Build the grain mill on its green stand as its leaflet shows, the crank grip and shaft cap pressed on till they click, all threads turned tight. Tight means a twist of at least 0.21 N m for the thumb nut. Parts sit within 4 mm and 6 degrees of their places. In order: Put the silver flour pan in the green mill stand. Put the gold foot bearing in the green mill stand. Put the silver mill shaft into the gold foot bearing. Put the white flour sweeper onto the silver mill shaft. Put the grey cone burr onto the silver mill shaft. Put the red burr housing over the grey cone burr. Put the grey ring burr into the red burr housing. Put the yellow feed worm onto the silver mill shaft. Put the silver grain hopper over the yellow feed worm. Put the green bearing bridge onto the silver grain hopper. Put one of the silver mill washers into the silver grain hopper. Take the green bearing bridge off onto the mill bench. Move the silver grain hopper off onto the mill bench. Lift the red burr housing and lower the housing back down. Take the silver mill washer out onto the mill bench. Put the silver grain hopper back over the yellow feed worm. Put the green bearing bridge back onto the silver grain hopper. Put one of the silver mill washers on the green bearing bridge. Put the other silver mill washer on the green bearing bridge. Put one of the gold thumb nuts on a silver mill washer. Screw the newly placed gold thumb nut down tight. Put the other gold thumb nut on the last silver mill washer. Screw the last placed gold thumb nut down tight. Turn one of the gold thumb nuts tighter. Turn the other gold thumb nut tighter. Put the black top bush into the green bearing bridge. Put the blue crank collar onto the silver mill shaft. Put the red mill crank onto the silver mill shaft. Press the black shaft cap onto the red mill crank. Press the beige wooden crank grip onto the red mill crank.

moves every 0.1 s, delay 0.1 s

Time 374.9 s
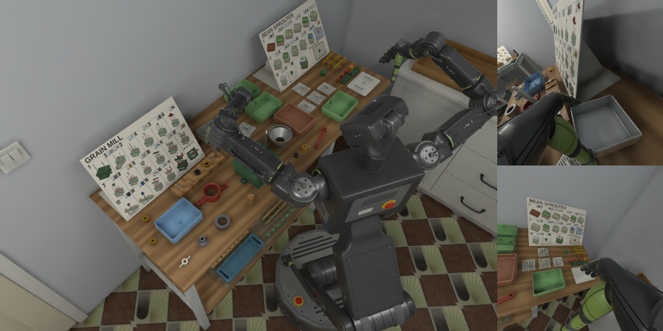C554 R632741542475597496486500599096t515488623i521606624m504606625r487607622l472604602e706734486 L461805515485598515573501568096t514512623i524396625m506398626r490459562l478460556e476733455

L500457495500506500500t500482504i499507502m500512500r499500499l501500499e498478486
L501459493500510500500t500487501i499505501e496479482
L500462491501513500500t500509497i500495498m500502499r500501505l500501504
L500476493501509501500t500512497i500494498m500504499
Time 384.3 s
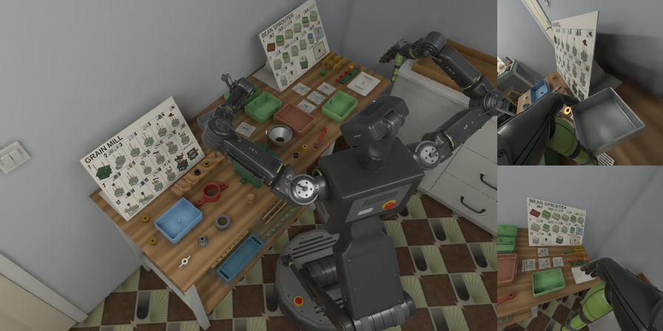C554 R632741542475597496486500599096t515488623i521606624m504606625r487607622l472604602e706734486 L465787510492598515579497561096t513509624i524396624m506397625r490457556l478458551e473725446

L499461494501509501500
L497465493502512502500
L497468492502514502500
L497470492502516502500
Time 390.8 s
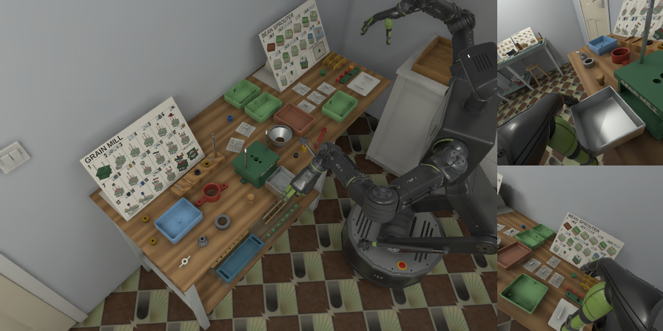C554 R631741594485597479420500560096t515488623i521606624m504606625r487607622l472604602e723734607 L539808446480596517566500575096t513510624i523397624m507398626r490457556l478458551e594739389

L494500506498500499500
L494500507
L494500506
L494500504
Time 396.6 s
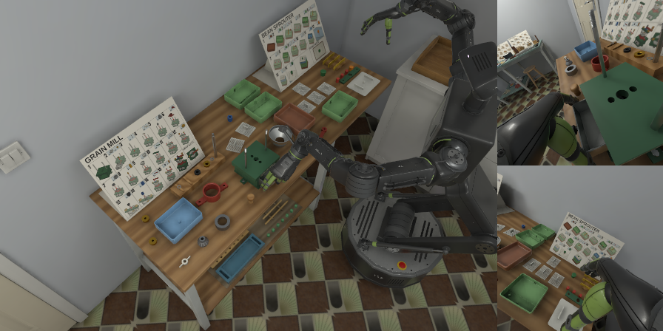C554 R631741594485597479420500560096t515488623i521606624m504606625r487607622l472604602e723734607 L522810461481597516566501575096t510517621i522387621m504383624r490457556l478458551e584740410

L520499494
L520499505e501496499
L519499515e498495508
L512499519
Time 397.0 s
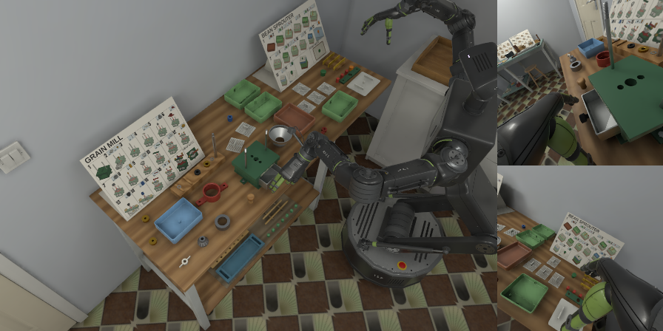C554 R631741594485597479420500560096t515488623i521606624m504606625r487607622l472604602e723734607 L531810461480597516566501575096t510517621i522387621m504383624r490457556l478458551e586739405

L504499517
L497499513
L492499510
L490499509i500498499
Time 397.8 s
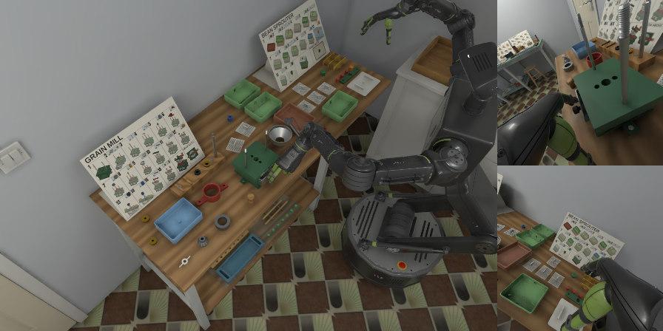C554 R631741594485597479420500560096t515488623i521606624m504606625r487607622l472604602e723734607 L528810471481597516566501575096t510517621i522387621m504383624r490457556l478458551e583739416

L494498505i501493496
L496499504i502493496
L497500502
L498499501i502497498
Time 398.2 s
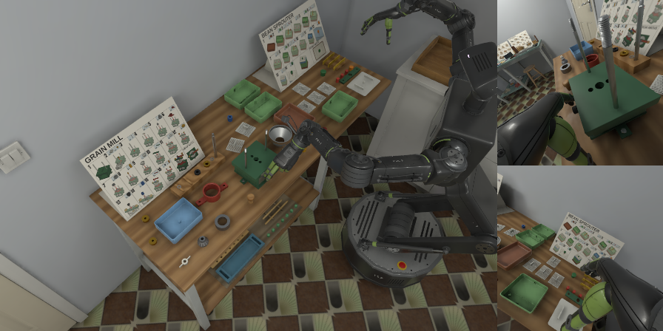C554 R631741594485597479420500560096t515488623i521606624m504606625r487607622l472604602e723734607 L525810474481597516566501575096t510517621i522381618m504383624r490457556l478458551e582740420

Li503499500
hold
hold
L503498496e501495497
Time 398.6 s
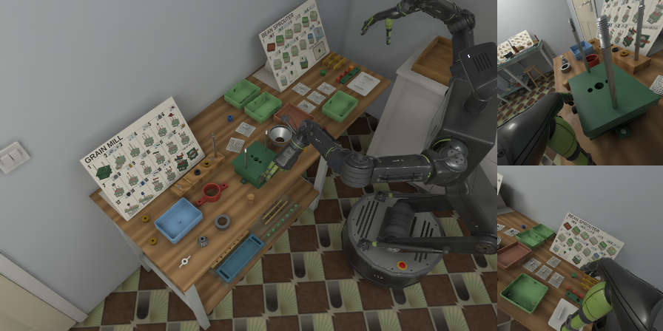C554 R631741594485597479420500560096t515488623i521606624m504606625r487607622l472604602e723734607 L524810474481597516565501576096t510517621i521380618m504383624r490457556l478458551e582740420

L508496492
L512493489
L514491487
L514485487
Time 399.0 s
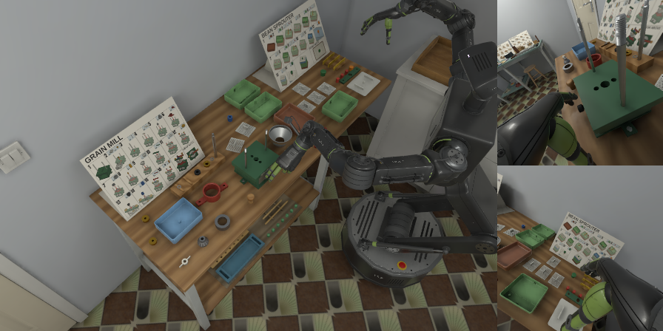C554 R631741594485597479420500560096t515488623i521606624m504606625r487607622l472604602e723734607 L528809471481597516566501575096t510517621i524379617m504383624r490457556l478458551e583738417

L513480488
L510479491
L507481493
L504489496
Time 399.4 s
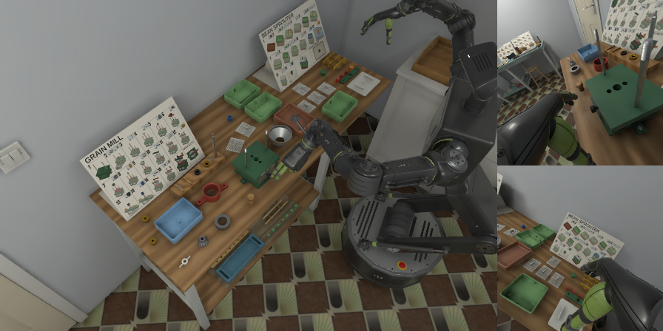C554 R631741594485597479420500560096t515488623i521606624m504606625r487607622l472604602e723734607 L532802467480597516566501575096t510517621i524379617m504383624r490457556l478458551e585735410

hold
L501499500
hold
hold
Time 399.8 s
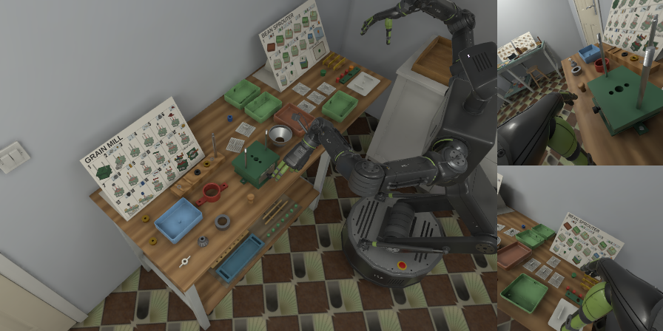C554 R631741594485597479420500560096t515488623i521606624m504606625r487607622l472604602e723734607 L533799466481597516566501575096t510517621i524379617m504383624r490457556l478458551e586734408

Lt500499500i498502501m499508502
Lt502498501i495507504m499536499r500500501l500500501
Lt504497502i493512506m501561479r500502504l501502502
Lt504496502i493512505m502559454r500504505l501501503
Lt503498501i496508503m502533458r500501504l500501504
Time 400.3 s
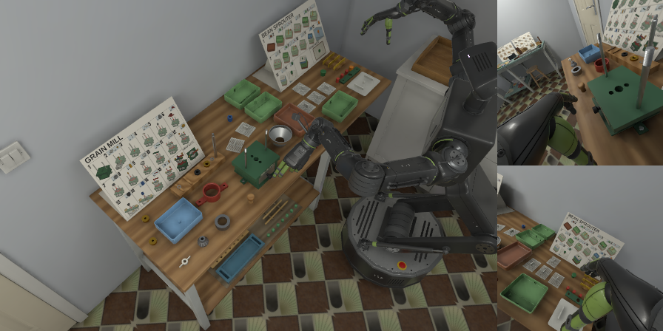C554 R631741594485597479420500560096t515488623i521606624m504606625r487607622l472604602e723734607 L533799466481597516566501575095t512515622i519386621m504423620r490458557l478459552e586734408

Lm501510477r500500503l500501503
Lm501502493r500500502l501502504
Lm500500495r500500502
L500498500500501500500t500494502i499510502m500500496r500500504l500500503
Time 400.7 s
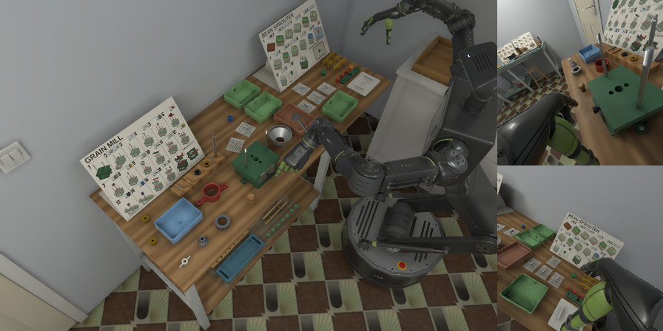C554 R631741594485597479420500560096t515488623i521606624m504606625r487607622l472604602e723734607 L533799466481597516566501575072t515513623i515394624m506456579r490460562l478460556e586734408

L501494505499504500500t500488501i499517499r500500503
L502488511498508500500t500488501i500515497e500491507
L503483517496513500500t500490499i500512488
L503481520496515500500t500491495i501512485
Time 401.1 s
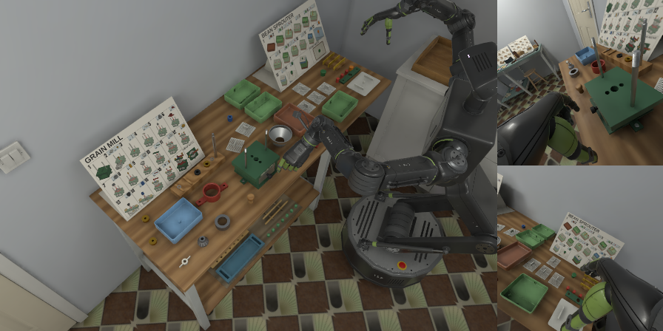C554 R631741594485597479420500560096t515488623i521606624m504606625r487607622l472604602e723734607 L533798468482597515569502572056t515503625i515409624m506456575r490460566l478461559e586732410

L503480522496516499500t500489488i501511488
L502478522496517499500t501489484i501503494
L503478523495517499500t501490487i501502498
L503478522495517500500t500494497i501506498m500500499r500500499
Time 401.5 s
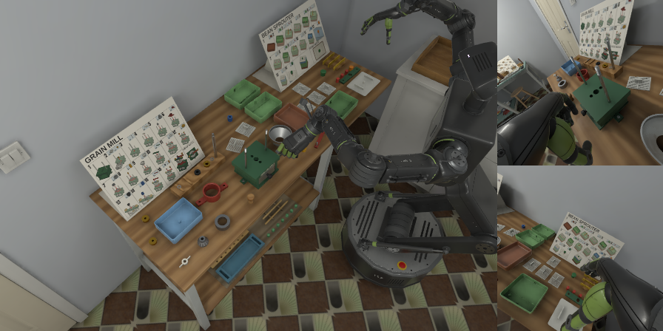C554 R631741594485597479420500560096t515488623i521606624m504606625r487607622l472604602e723734607 L534788479486598513586505552032t516487613i516424608m506456575r490460566l478461559e586728413

L503478523496517500500t500498498i500501500m500500499r500500501e502488510
L503479523496517499500t500499499m501500500r500500501e502488511
L503479523496517499500m500500501
L503479522496517500500
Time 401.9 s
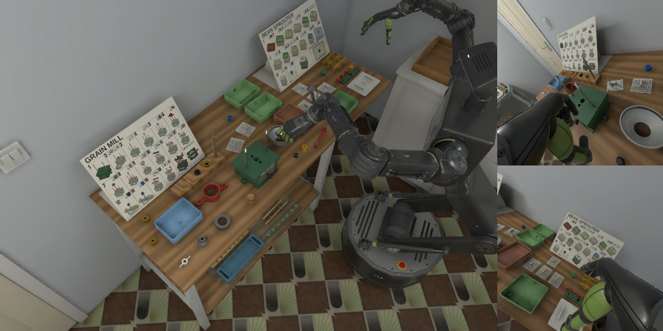C554 R631741594485597479420500560096t515488623i521606624m504606625r487607622l472604602e723734607 L536779489490599509596507527026t516482607i516426607m506456574r490460566l478461559e587723418

L503478523496517500500
L503478523496517500500r500500499
L503479522496517499500
L503479522496516499500
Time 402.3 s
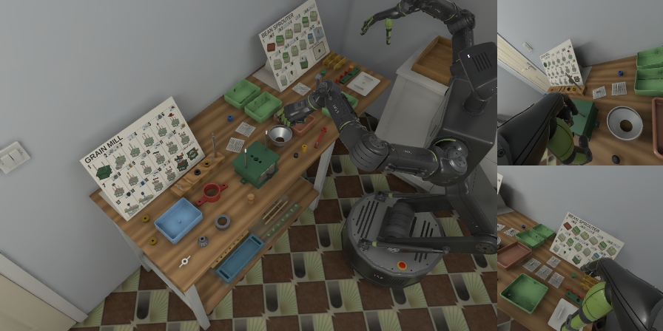C554 R631741594485597479420500560096t515488623i521606624m504606625r487607622l472604602e723734607 L537770500492600504600508501026t516481607i516425608m506456575r490460566l478461559e587720423

L503478523496517500500
L503479522496517500500e503491516
L503479522496517500500
L503479521496516500500
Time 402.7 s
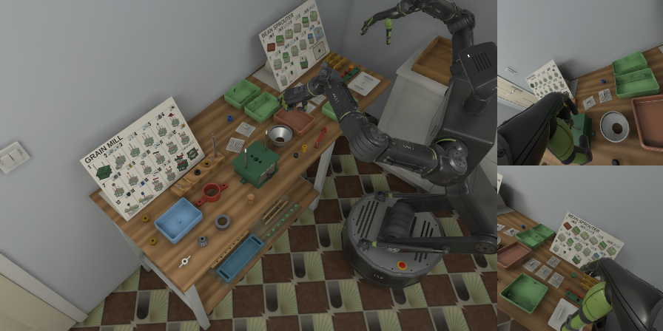C554 R631741594485597479420500560096t515488623i521606624m504606625r487607622l472604602e723734607 L538761510494600499597506476026t516481607i516425608m506456575r490460566l478461559e588717430

L503483518497513499500
L503487513498510499500
L502492506499506500500
hold
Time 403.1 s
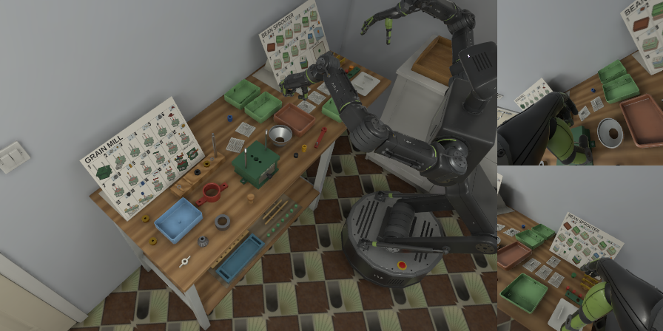C554 R631741594485597479420500560096t515488623i521606624m504606625r487607622l472604602e723734607 L539755517494600495591503458026t516481607i516425608m506456575r490460566l478461559e589715437

hold
L500499498
hold
B501504499
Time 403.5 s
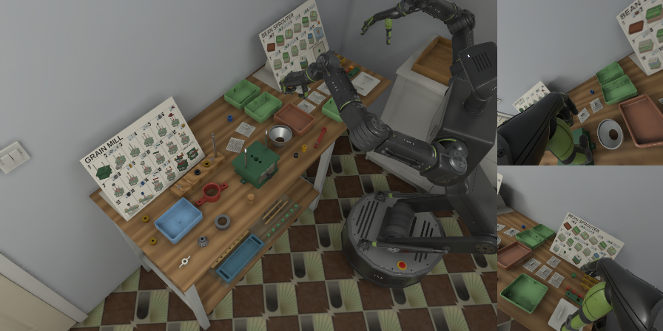C554 R631741594485597479420500560096t515488623i521606624m504606625r487607622l472604602e723734607 L539754519494600495589503455026t516481607i516425608m506456575r490460566l478461559e589715437

B503511497
B506520494
B508528491
B510535489
